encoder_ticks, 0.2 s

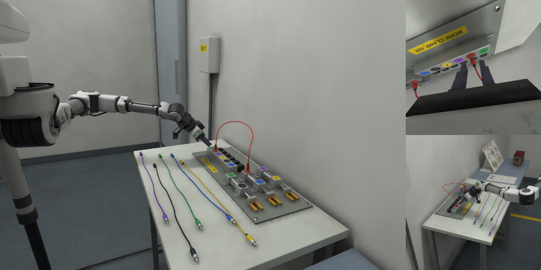R joints -77 90 97 104 -58 -48 -34, 844 227 948, 69 7 -72, 5 99 14, 28. Torso joints 675. Base. Camera 431 -699 1335, 37 87 -33, 92 -38 1
1172,3072,3150,3229,1384,1497,1658,28,675,0,0,2048

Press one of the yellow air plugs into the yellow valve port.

1184,3144,3167,3269,1371,1422,1715,28,675,0,0,2048
